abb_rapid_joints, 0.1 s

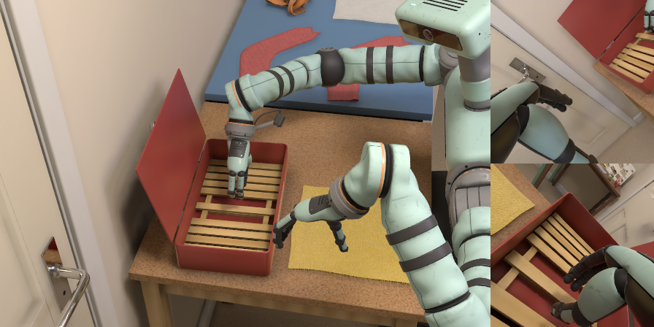R joints 94 27 -53 75 113 -83 -1, 571 87 62, 0 0 -100, 5 100 0, 26, tips 12 20 104, 18 59 106, 3 59 105. L joints 0 90 68 124 143 -126 80, 381 393 250, 0 0 -100, -100 0 0, 81, tips 13 10 103, 18 -89 104, 3 -90 105. Torso joints 116. Base. Camera 303 1125 1039, 18 -74 -65, -98 -21 -4
T_ROB_R: MoveAbsJ [94.3,26.8,-52.9,75.0,113.3,-83.4,-0.6], vmax, fine, tool0;
T_ROB_R: g_MoveTo 26.5;
T_ROB_R: Set_thumb [12.2,19.9,104.4];
T_ROB_R: Set_index [17.9,59.3,105.6];
T_ROB_R: Set_middle [3.4,58.8,105.2];
T_ROB_L: MoveAbsJ [0.3,90.4,68.1,124.1,142.5,-126.2,79.9], vmax, fine, tool0;
T_ROB_L: g_MoveTo 80.6;
T_ROB_L: Set_thumb [12.7,10.3,103.3];
T_ROB_L: Set_index [17.8,-89.0,104.3];
T_ROB_L: Set_middle [3.4,-89.5,105.2];
Set_torso [115.7];
Set_base [0.0,0.0,0.0];

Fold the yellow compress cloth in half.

T_ROB_R: MoveAbsJ [93.2,30.9,-53.3,81.2,111.7,-82.3,5.3], vmax, fine, tool0;
T_ROB_R: g_MoveTo 26.6;
T_ROB_R: Set_thumb [12.3,20.3,104.4];
T_ROB_R: Set_index [17.9,59.4,105.6];
T_ROB_R: Set_middle [3.4,58.8,105.1];
T_ROB_L: MoveAbsJ [0.3,90.3,68.1,124.1,142.5,-126.3,79.7], vmax, fine, tool0;
